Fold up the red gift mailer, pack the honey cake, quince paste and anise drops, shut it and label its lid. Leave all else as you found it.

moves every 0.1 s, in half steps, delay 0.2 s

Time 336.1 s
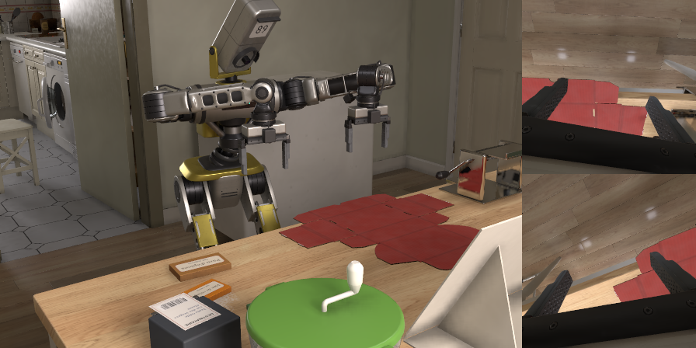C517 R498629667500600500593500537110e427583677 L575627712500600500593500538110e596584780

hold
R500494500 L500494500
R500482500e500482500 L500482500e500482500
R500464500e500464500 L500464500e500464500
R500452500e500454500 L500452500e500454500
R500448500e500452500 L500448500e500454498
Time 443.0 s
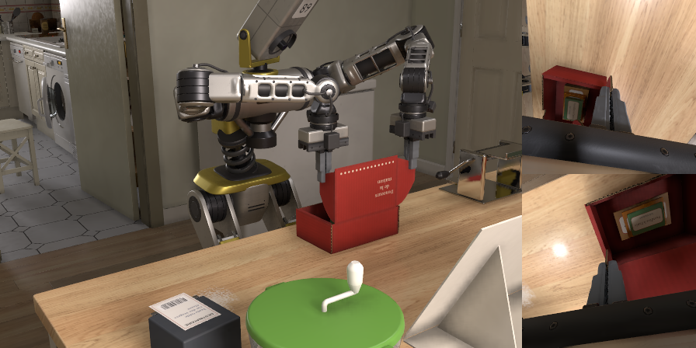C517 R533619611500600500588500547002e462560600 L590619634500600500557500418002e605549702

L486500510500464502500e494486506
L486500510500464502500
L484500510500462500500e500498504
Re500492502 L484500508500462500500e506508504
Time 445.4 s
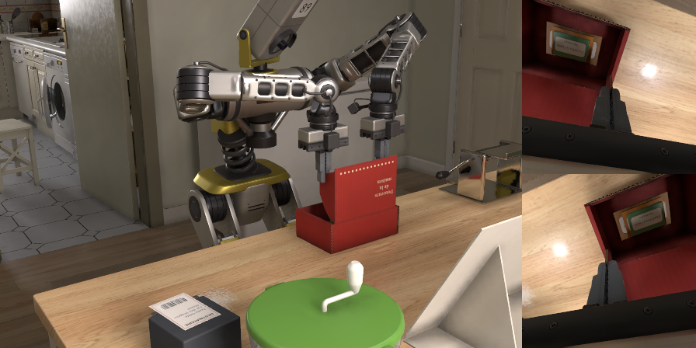C517 R533620611501600499589500546002e461558600 L572619636502600498578500563002e598540700

R494520508472496480500 L496522508472506480500e510504516
R494522506470496482500 L498524506472504480500e504500508
R496524506470496482500 L498526506472504480500e504504500
R496526504470496482500 L498528506474504480500e508516492
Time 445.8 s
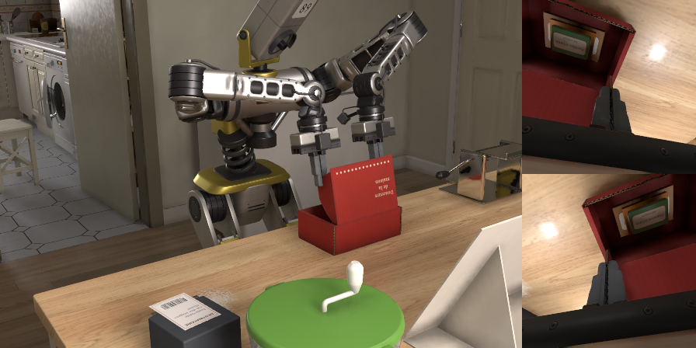C517 R531624613515596478587498548002e457557600 L570623638515596477579502561002e600540704

R496526502470496482500 L498528504474504480500e512530484
R498528502470496482500 L500528502474504480500e512538476
R500526500472496484500 L500528500476502482500e506536470
R500516500484496490500 L500518500486502488500
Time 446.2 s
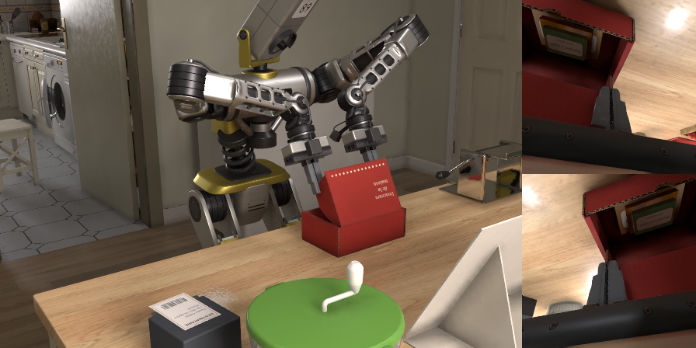C517 R531629613528586457586497551002e459558600 L570629639529585457581502559002e603545701

L500506500496502496500
L500502498
hold
R500500500500500500500
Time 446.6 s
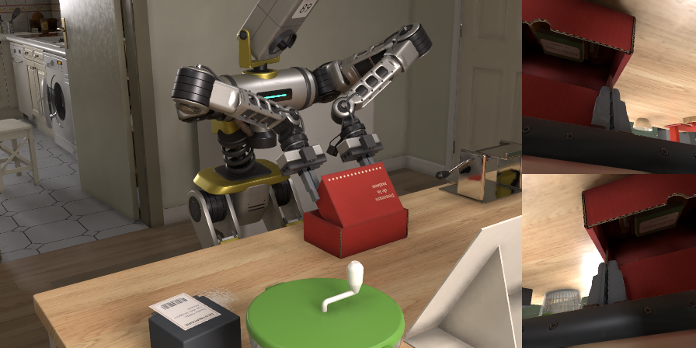C517 R530632613534579449585498553002e461560599 L570632640534578448582502558002e603548698

hold
L500498500502502500510
L496484512504506498500
L492468524506510496500
L496460524508516494500
L500462518510522496509
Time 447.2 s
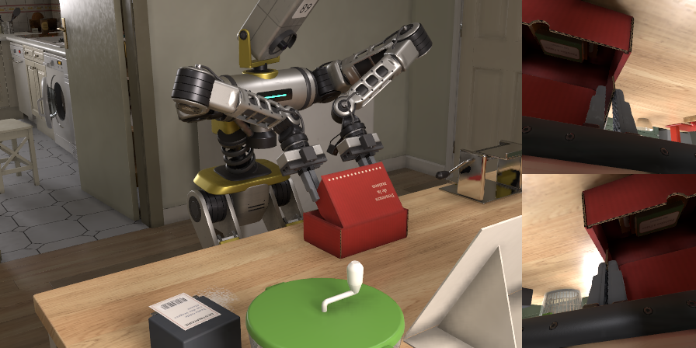C517 R530632613534579449585498553002e460560599 L569629641534579449583500555012e603545701

L502462514514528498500
L502464512516532498514e503474562
L502464508516534498500
L502464506516534498513
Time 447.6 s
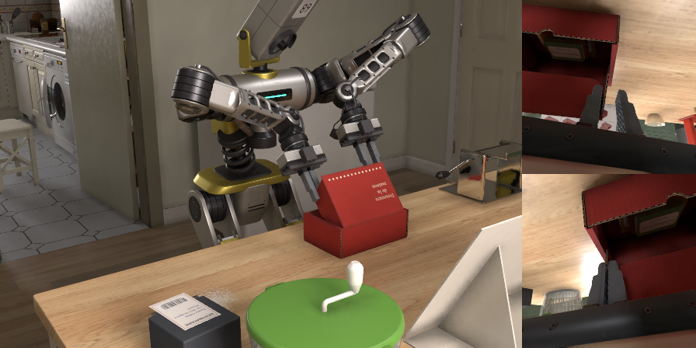C517 R530632613534579449585498553002e460560599 L569621645527582450592494539034e604539713

L502468504518534498500
L498474500518534498514
L494480494516532498500
L490486488516532498503
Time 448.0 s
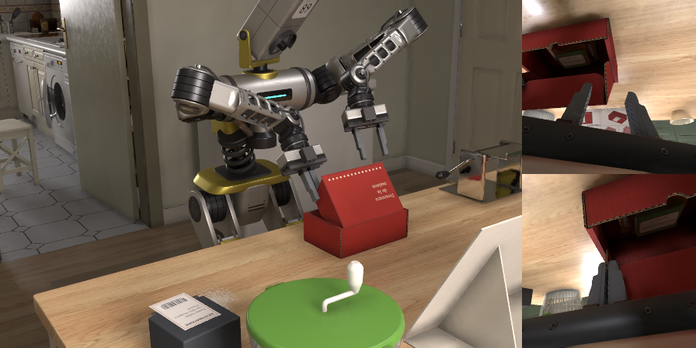C517 R530632613534579449585498553002e460560599 L570614647516588455598489513061e605538722

L486492482516534496500
L484498476516534496500
L482500474516534496500
L482502472516534496500e490500456
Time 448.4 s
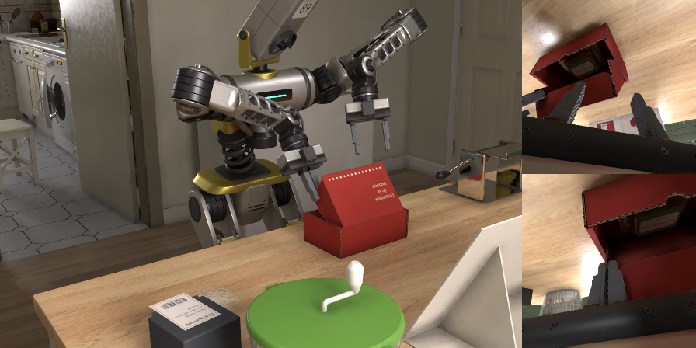C517 R530632613534579449585498553002e460560599 L567611644508593463598487487065e604538718

L482500472514534498500e488500456
L482500472514534498503
L482502472516534496500
L482502472516534496500
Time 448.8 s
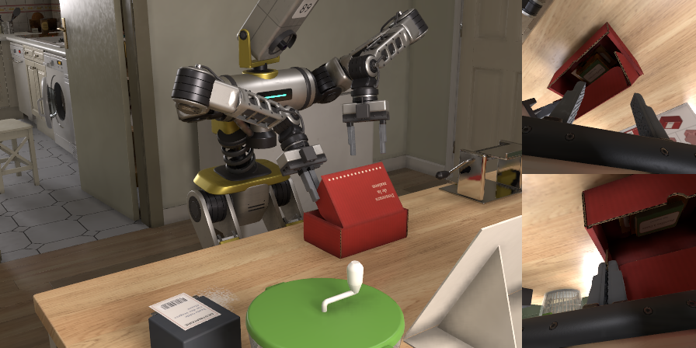C517 R530632613534579449585498553002e461560599 L563611638502596473591488461066e602539708

L482500472514532496500
L482500474514532496500
L482504476516534498500
L482510476516534498500
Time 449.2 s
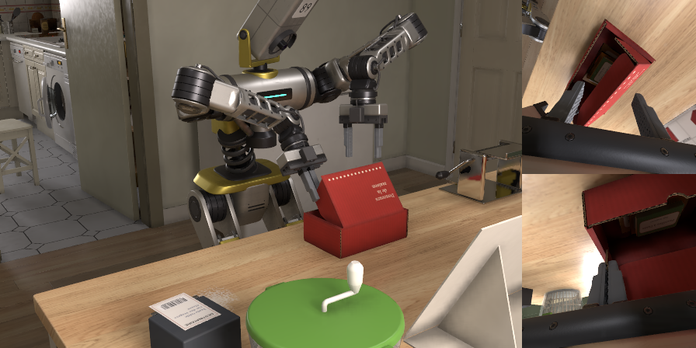C517 R530632613534579449585498553002e461560599 L559611632499599485579491439068e598542697

L484524478514532496500e474516452
L484536482514530496500
L490540490510520498500
L496540496504508500496
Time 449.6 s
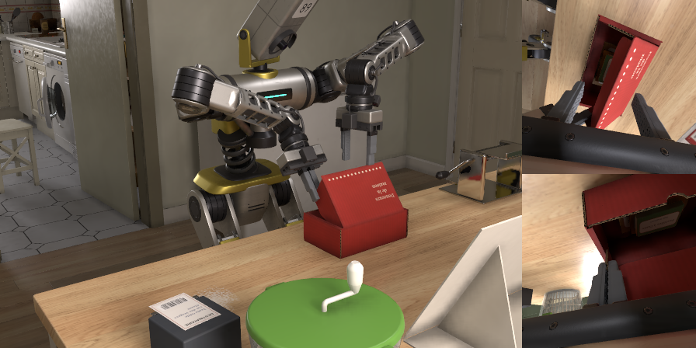C517 R530632613534579449585498553002e461560599 L555615627499600497561498420068e593546687

L500540498
L500538500
L500524500
hold
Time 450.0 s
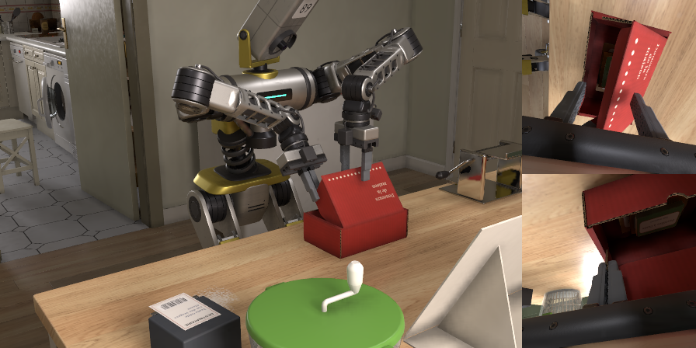C517 R530632613534579449585498553002e460560599 L554624626500600501555501417064e593550683

R502500500 L500504500500500500500
hold
hold
hold
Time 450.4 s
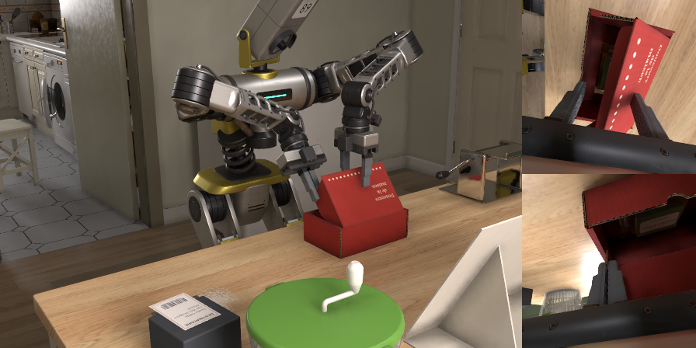C517 R530632613534579449585498553002e461560599 L554625626500600500555500417064e593551683

L500504502498500498500
R500496502500498500510 L500504502496500496500
R490482508498494504500 L500504502496500498500
R478468512496492504500
R468464488498496502500
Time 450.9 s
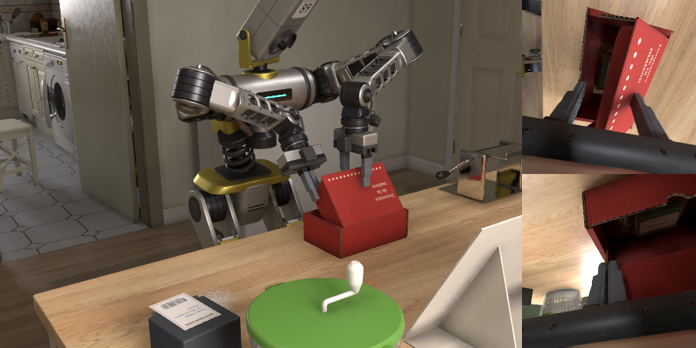C517 R530631614534579449584498554012e460559600 L554626626502600497555496417064e593550684

R462468460500500500504
R453472436
R449478426498498502505e392502511 L498502502500500500500
R445482430494488508500e394506519 L498512502494500496500e496488502
